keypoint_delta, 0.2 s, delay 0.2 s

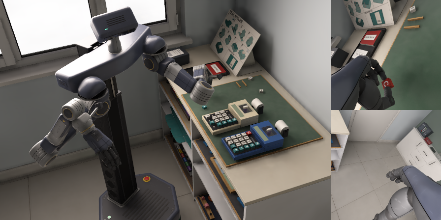R -307 1086 1089, 0 100 0, 80 -1 -59, 96, tips 15 -12 123, 21 106 124, 4 106 125, -13 107 122, -28 104 102. L 158 1353 1865, 0 100 0, -33 0 -94, 8, tips 18 -30 107, 18 -61 108, 6 -44 68, -10 -40 61, -21 -41 55. Base. Camera 1406, -4 62 78, 100 7 0

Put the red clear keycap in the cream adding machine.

R500500499 L529477435507499505493500493t500492496i502510495m500500496r500499496l500500497 B500500500
